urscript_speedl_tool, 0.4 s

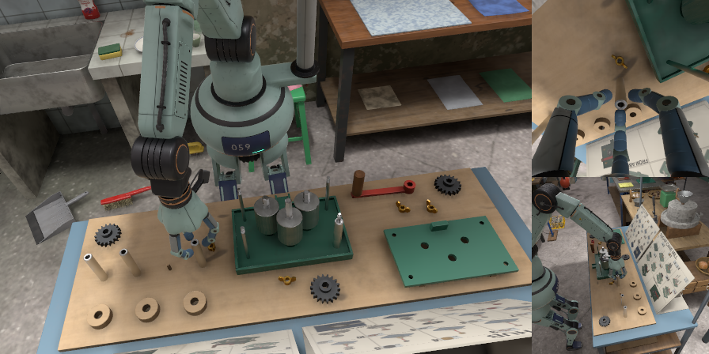R -203 691 457, 1 100 -1, 60 -1 -80, 28, tips 0 -22 146, 19 11 147, -19 11 146. Base. Camera 795, -6 74 67, 100 8 0

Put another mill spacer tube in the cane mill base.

speedl(in_tool([0.001, 0.000, 0.004, 0.00, 0.00, 0.00]), a=5)
rq_move(216)
set_thumb([0.000, 0.012, -0.002])
set_index([-0.015, -0.008, 0.000])
set_middle([0.013, -0.007, 0.000])
set_base([0.000, 0.000, 0.000])
